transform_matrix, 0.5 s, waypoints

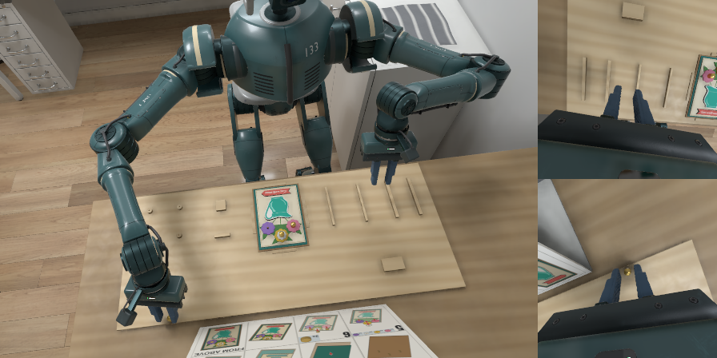R 645 -371 34, 35 -7 -93, -23 -97 -1, 24. L 435 167 107, 31 -4 -95, -16 -99 -1, 22. Base. Camera 821 -126 851, -51 3 -86, 16 99 -5
right matrix: 0.906 -0.233 0.352 0.645 -0.222 -0.972 -0.072 -0.371 0.359 -0.014 -0.933 0.034; gripper: 0.024
left matrix: 0.937 -0.156 0.312 0.435 -0.151 -0.988 -0.040 0.167 0.314 -0.010 -0.949 0.107; gripper: 0.022
base: 0.000 0.000 0.000

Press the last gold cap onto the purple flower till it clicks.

right matrix: 0.906 -0.233 0.353 0.649 -0.222 -0.972 -0.072 -0.371 0.360 -0.014 -0.933 0.025
